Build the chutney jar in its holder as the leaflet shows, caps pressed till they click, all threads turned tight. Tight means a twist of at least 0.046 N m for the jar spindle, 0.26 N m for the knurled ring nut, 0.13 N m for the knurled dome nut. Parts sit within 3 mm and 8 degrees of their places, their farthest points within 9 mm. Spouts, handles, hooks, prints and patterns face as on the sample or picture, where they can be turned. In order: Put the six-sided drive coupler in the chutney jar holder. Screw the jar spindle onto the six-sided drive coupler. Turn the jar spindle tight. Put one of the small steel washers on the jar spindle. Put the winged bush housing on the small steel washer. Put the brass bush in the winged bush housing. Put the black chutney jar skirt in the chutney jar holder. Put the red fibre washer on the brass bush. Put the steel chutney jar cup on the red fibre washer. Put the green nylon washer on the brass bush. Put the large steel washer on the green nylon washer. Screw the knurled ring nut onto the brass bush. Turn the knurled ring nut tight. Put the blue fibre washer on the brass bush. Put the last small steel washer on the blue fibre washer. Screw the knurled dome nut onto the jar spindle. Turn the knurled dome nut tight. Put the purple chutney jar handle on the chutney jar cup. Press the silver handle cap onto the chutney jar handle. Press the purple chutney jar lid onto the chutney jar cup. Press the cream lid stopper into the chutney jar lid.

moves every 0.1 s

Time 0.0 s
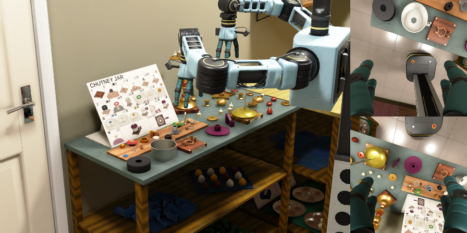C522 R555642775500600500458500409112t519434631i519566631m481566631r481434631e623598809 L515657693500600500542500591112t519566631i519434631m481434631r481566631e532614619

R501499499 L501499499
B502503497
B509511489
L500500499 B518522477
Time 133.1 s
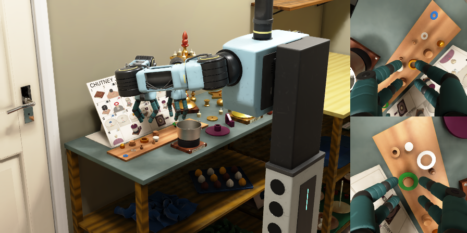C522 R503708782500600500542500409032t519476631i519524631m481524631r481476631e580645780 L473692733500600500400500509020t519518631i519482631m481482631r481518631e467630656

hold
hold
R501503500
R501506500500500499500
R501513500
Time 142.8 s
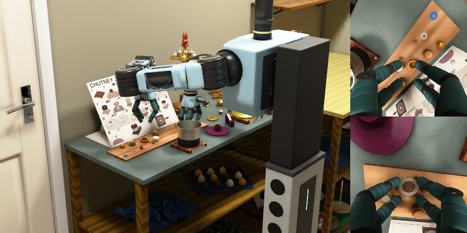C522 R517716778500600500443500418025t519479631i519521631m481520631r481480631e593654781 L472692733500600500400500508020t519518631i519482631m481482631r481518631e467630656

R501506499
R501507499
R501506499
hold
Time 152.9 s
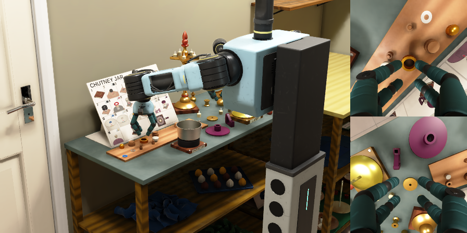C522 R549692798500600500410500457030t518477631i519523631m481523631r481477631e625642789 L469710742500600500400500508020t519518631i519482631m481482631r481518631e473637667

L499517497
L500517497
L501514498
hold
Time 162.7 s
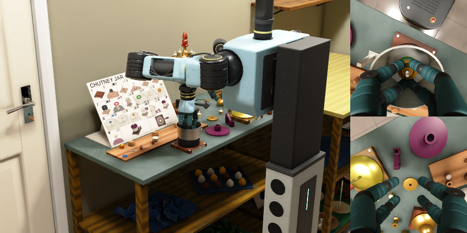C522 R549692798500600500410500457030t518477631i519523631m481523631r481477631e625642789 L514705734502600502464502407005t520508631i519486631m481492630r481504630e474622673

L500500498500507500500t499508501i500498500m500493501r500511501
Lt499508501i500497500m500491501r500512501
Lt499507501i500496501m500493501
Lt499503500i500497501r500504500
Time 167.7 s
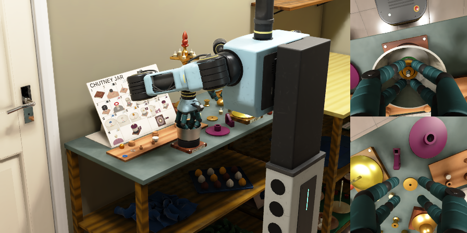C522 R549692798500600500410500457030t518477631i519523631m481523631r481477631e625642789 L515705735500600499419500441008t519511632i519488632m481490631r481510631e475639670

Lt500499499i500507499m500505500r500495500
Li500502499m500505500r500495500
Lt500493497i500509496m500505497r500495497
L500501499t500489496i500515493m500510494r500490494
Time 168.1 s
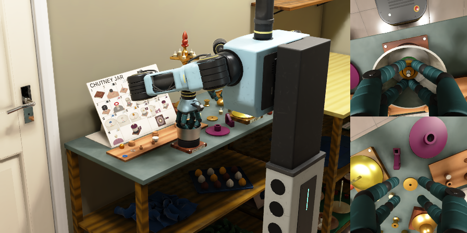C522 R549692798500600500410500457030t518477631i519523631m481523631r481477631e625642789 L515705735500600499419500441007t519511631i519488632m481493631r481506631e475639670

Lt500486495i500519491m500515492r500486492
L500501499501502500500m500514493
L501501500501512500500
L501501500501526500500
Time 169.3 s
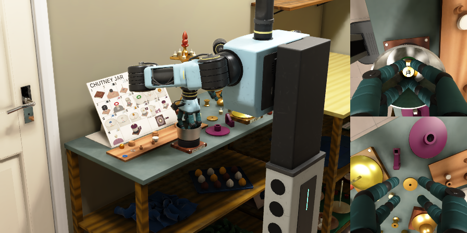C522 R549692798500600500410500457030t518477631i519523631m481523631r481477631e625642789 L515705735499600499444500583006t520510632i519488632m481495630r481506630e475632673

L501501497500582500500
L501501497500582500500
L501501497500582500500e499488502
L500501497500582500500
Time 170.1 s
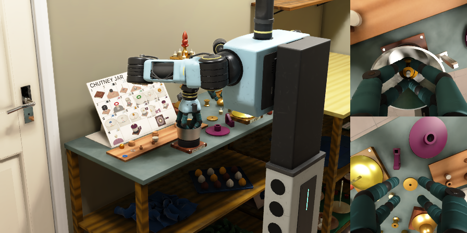C522 R549692798500600500410500457030t518477631i519523631m481523631r481477631e625642789 L515705734499600501592500538006t520510631i519488632m481494630r481506630e474626674

L499501498499582500500
L498501499499582500500
L498501499499582500500
L498501499500582500500
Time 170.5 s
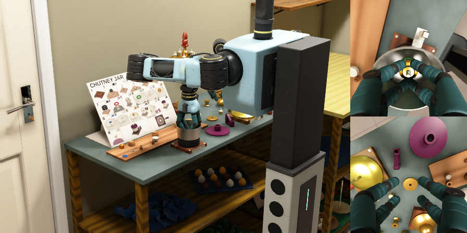C522 R549692798500600500410500457030t518477631i519523631m481523631r481477631e625642789 L515705734500600501588500452006t520510632i519488632m481494630r481506630e474624674

L499501500500582500500
L499501500500582501500
L499501501500582501500
L499501501500580501500
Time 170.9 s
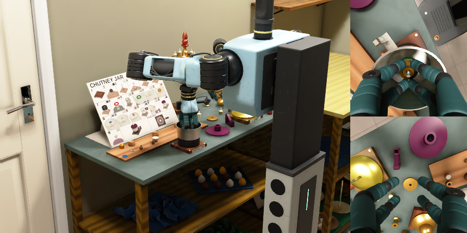C522 R549692798500600500410500457030t518477631i519523631m481523631r481477631e625642789 L514705734501600501519501402006t520510632i519488632m481495630r481506630e474623674

L500501501500570501500
L500501500500556501500
L500500500500536501500t499492496i500514494m500507496r500492496
L500499500t499500498i500504497m500497499r500502499
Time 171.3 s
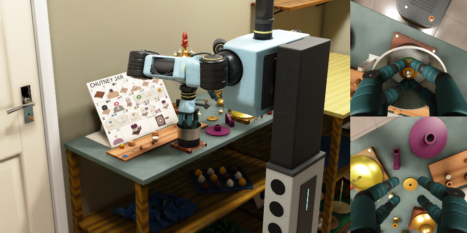C522 R549692798500600500410500457030t518477631i519523631m481523631r481477631e625642789 L514705734500600500461500408006t520510631i519488632m481494630r481506630e475622675

L500496500t499505500i500497499m500490501r500509501
L500493499500501500500t499506500i500495499m500490501r500510501
L500492498500488500500t499506500i500494500
L500494498500473500500t500503500i500497500e499495499
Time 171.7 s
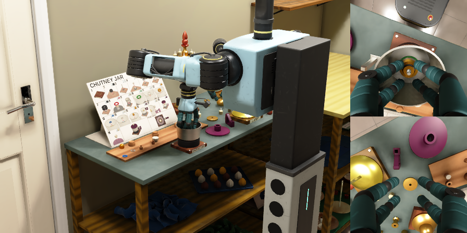C522 R549692798500600500410500457030t518477631i519523631m481523631r481477631e625642789 L514703735500600500464500407016t518517631i519484631m481485631r481515631e475621675

L500496497500453500500t500501500
L500498497500437500500t500499500
L501499497501426500500
L501500497501421500500
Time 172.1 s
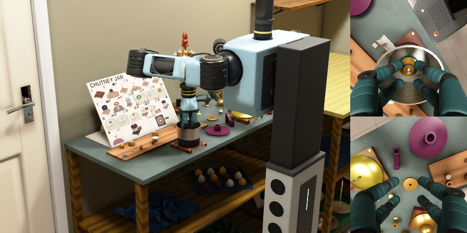C522 R549692798500600500410500457030t518477631i519523631m481523631r481477631e625642789 L514703734500600500529500404016t518516631i519484631m481484631r481516631e474621675

L501500497501420500500
L501500497501419499500
L502500498500419499500
L502500498500419499500e501504501
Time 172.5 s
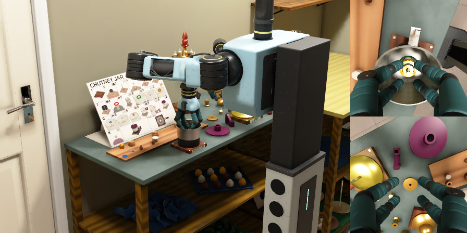C522 R549692798500600500410500457030t518477631i519523631m481523631r481477631e625642789 L515703734500600500592500462016t518516631i519484631m481484631r481516631e474623674

L502500499500419500500
L502499499500419500500
L502499499501419500500
L501500499501419500500
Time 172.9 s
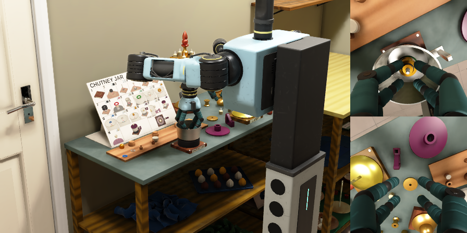C522 R549692798500600500410500457030t518477631i519523631m481523631r481477631e625642789 L515703734500600500588500547016t518516631i519484631m481484631r481516631e474624674

L501500500501418500500
L501500500500418500500
L501500501500418500500
L500500500500419499500
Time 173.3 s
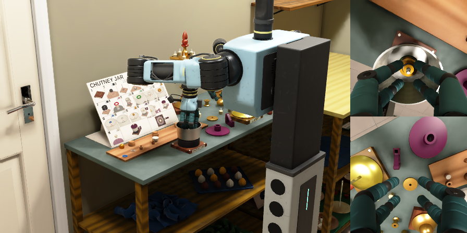C522 R549692798500600500410500457030t518477631i519523631m481523631r481477631e625642789 L516703734499600500518500598016t518516631i519484631m481484631r481516631e474627673

L500500501501419499500e501506500
L499500500501419500500
L499500500500419500500
L499499500500419500500
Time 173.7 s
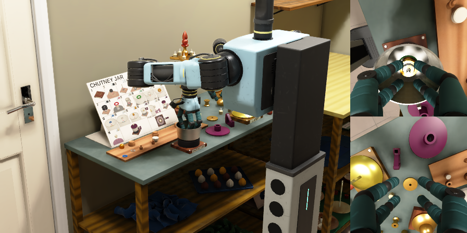C522 R549692798500600500410500457030t518477631i519523631m481523631r481477631e625642789 L515703735500600500435500576016t518516631i519484631m481484631r481516631e474629673

L499499500500419499500
L499500499501419499500
L498500499501419500500
L498500498501421500500
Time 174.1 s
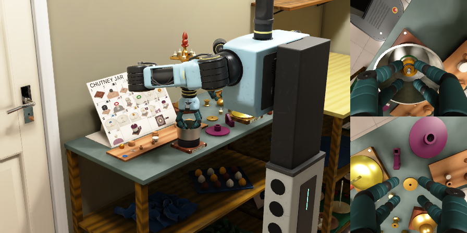C522 R549692798500600500410500457030t518477631i519523631m481523631r481477631e625642789 L515703735500600500400500498016t518516631i519484631m481484631r481516631e474632672

L499500498500431500500
L499500498500445499500
L499500498500465500500
hold
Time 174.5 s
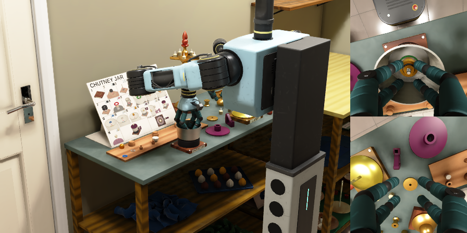C522 R549692798500600500410500457030t518477631i519523631m481523631r481477631e625642789 L515703735500600500418500443016t518516631i519484631m481484631r481516631e475635671

L500500498500493500500
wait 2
L500499499
L500500499
L500502499
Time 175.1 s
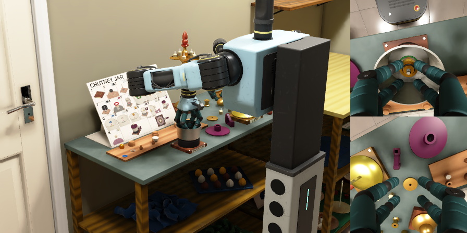C522 R549692798500600500410500457030t518477631i519523631m481523631r481477631e625642789 L515703735500600500420500440016t518516631i519484631m481484631r481516631e475635671

L500504499
L500505499
L500505499t500496500i500504500m500505500r500495500
hold
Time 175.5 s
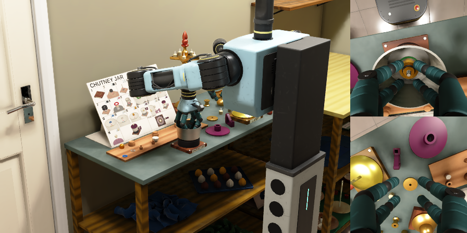C522 R549692798500600500410500457030t518477631i519523631m481523631r481477631e625642789 L515705735500600500420500441013t518514631i519485631m481486631r481514631e475636671

Lt500496500i500504500r500495500
L500500499t500496500i500504500m500505500r500495500
Lt500495500i500504500m500505500r500495500
Lt500499500i500504500m500505500r500495500
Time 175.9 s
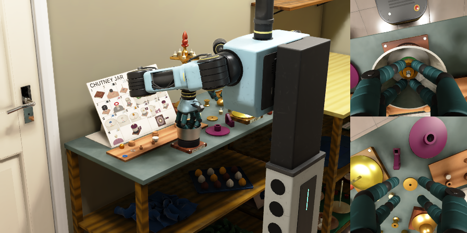C522 R549692798500600500410500457030t518477631i519523631m481523631r481477631e625642789 L514705735500600500420500441008t518511632i519488631m481491631r481509631e475636671

Li500500499m500505500r500495500
Lt500496499i500504499m500502499r500497499
Lt500492497i500510496m500508496r500492496
Lt500488495i500516493m500513492r500487492
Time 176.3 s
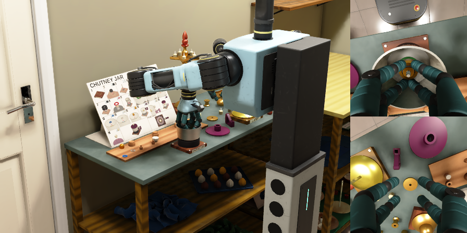C522 R549692798500600500410500457030t518477631i519523631m481523631r481477631e625642789 L515705735500600500420500441007t519511631i519488631m481493631r481506631e475636671

L500500499501506500500t500488494i500517492m500515492r500486492
L501500499501518500500e499493502
L501500499501536500500m500514493
L502500499500554501500t499491497i500513495m500509496r500491496
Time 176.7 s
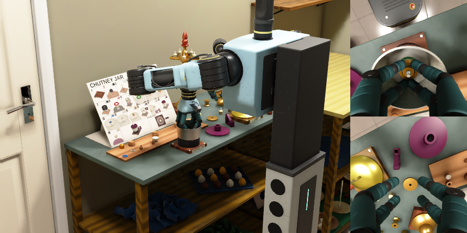C522 R549692798500600500410500457030t518477631i519523631m481523631r481477631e625642789 L515705735500600501408500460006t519511631i519488631m481494630r481505630e475635671

L502500499500568501500
L502500499500576501500t499490496i500514494m500510495r500490495
L502500499500579500500t499489495i500516493m500512494r500488494
L502500499500580500500t499488495i500518492m500514493r500486493
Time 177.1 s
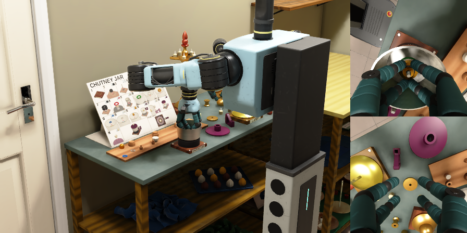C522 R549692798500600500410500457030t518477631i519523631m481523631r481477631e625642789 L515705735500600500408500539006t519510631i519488631m481494630r481505630e475632672

L502500498500580500500
L502500498501580500500
L502500498501580500500
L501500497501580500500
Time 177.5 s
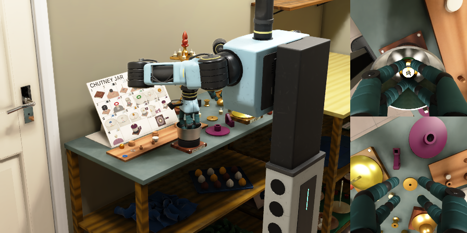C522 R549692798500600500410500457030t518477631i519523631m481523631r481477631e625642789 L516705735500600501471500596006t519510631i519488631m481494630r481505630e474629673

L501500497500581500500e500490503
L501500497500581500500
L500500497500580500500
L500500497500580500500
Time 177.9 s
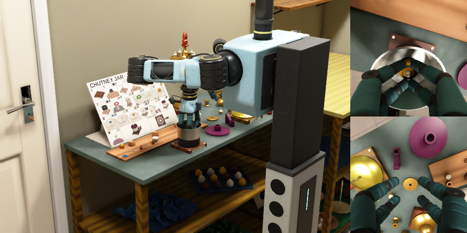C522 R549692798500600500410500457030t518477631i519523631m481523631r481477631e625642789 L516705734500600500555500583006t519510631i519488631m481494630r481505630e474626674

L499500497501580500500
L499500497501580500500
L499500497500580500500
L499500498500580500500
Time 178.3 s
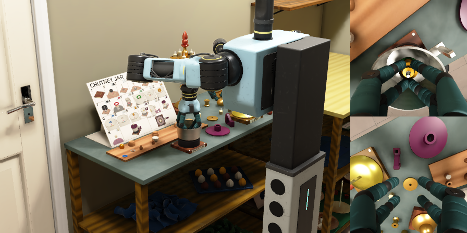C522 R549692798500600500410500457030t518477631i519523631m481523631r481477631e625642789 L515705734500600500599500511006t519510631i519488631m481494630r481505630e474625674

L498500499500581500500
L498500499500581500500e502492504
L498500499500574500500
L499500499500562501500
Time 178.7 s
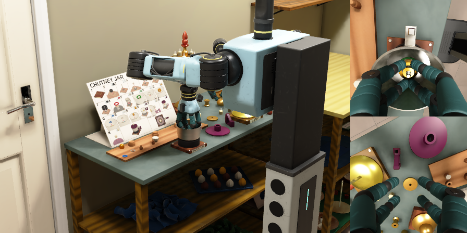C522 R549692798500600500410500457030t518477631i519523631m481523631r481477631e625642789 L515705734500600500574500432006t519510631i519488631m481494630r481505630e474622675

L499500499500544500500t499490495i500516493m500512494r500489494
L500499499500526500500t499496497i500508496m500503497r500497497
Lt499503499i500499499m500494500r500507500
Lt499505500i500496500m500490501r500510501
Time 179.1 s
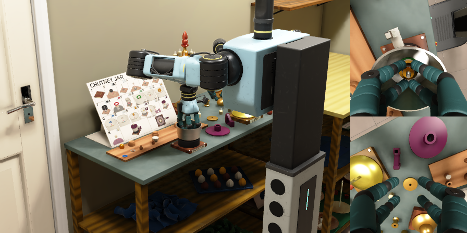C522 R549692798500600500410500457030t518477631i519523631m481523631r481477631e625642789 L515705734500600500550500413008t519512630i519488631m481492630r481508630e475621675

Lt500506501i500495501m500489502
Lt500504501i500496501m500494501r500506501
Li500498500
hold
L500498499
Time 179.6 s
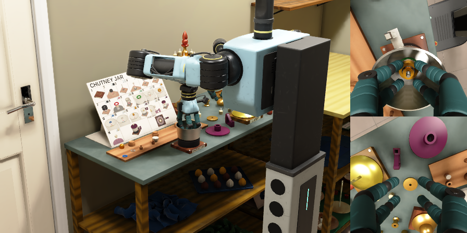C522 R549692798500600500410500457030t518477631i519523631m481523631r481477631e625642789 L515705734500600500550500413017t518516631i519484631m481484631r481515631e475621675

L500495499
L500493499500494500500
L500493498500483500500
L500495498500466500500
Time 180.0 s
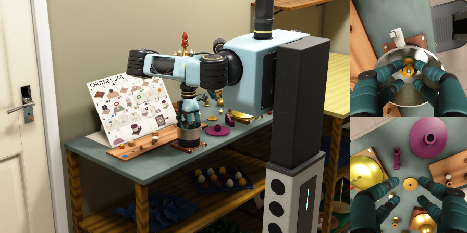C522 R549692798500600500410500457030t518477631i519523631m481523631r481477631e625642789 L515703734500600500558500418017t518516631i519484631m481484631r481516631e474621675

L501497498500448500500
L502498498500434500500
L502499498500426500500
L502500498500423500500
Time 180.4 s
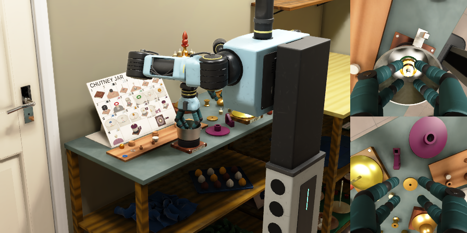C522 R549692798500600500410500457030t518477631i519523631m481523631r481477631e625642789 L515703734500600500597500475017t518516631i519484631m481484631r481516631e474622674

L502500498500422500500
L502500499501421500500e500503500
L502500500501421500500
L501500500500428500500
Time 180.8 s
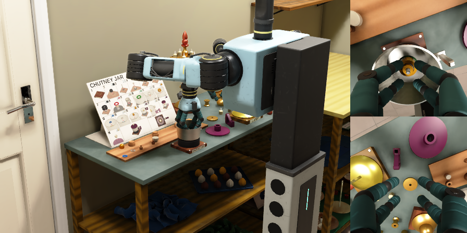C522 R549692798500600500410500457030t518477631i519523631m481523631r481477631e625642789 L516703734500600501582500557017t518516631i519484631m481484631r481516631e474623674

L501500500500440500500
L500500499500457500500
L500500499500475500500
hold
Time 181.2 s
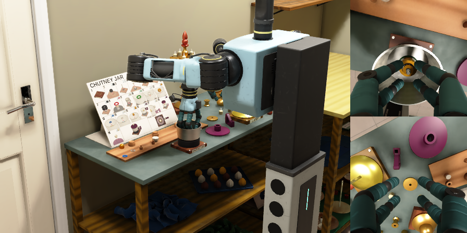C522 R549692798500600500410500457030t518477631i519523631m481523631r481477631e625642789 L516703734500600500548500588017t518516631i519484631m481484631r481516631e474624674

hold
hold
hold
L500502498
L500504498
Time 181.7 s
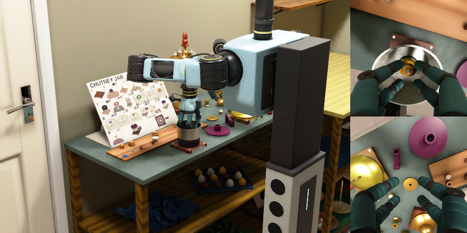C522 R549692798500600500410500457030t518477631i519523631m481523631r481477631e625642789 L516704734500600500547500588017t518516631i519484631m481484631r481516631e474625674

L500506498
L500506498t500495500i500505500m500505500r500495500
L500505498
Lt500494500i500505500m500505500
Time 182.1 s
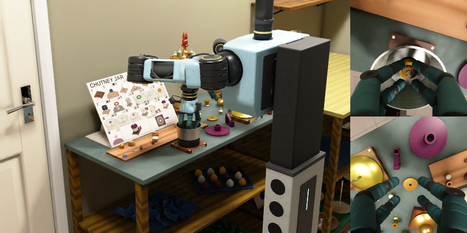C522 R549692798500600500410500457030t518477631i519523631m481523631r481477631e625642789 L516705734500600500547500588009t518512631i519487631m481488631r481512631e474626674

L500501498t500494500i500505500m500505500r500495500
Lt500494500i500501500m500505500r500495500
Lt500499499m500505500
Lm500505500r500495500
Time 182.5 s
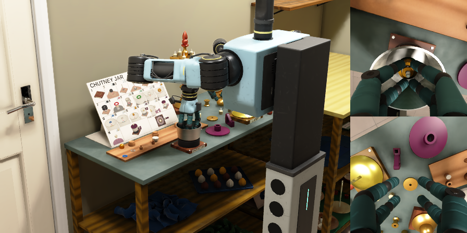C522 R549692798500600500410500457030t518477631i519523631m481523631r481477631e625642789 L516705734500600500547500588008t519510632i519487632m481493631r481508631e474626674

Lt500494498i500508497m500505498r500496498
Lt500487495i500517493m500513493r500487493
Lt500481491i500525487m500522486r500479487
L500501498500502500500t500480490i500527485m500523485r500478486
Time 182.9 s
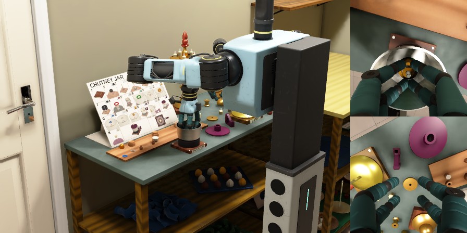C522 R549692798500600500410500457030t518477631i519523631m481523631r481477631e625642789 L516705734500600500547500588006t519510632i519488631m481494631r481505630e474626674

L500502498500511500500r500479487
L499504498500524500500
L499504498500542500500
L499504498500555500500
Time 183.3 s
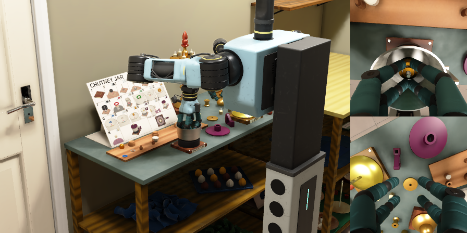C522 R549691798500600500410500457030t518477631i519523631m481523631r481477631e625642789 L516706734500600501569500572005t520509631i519488631m481495630r481505630e474625674

L498504498499557500500
L498504498499552500500
L498504498499544499500
L499504498499539499500
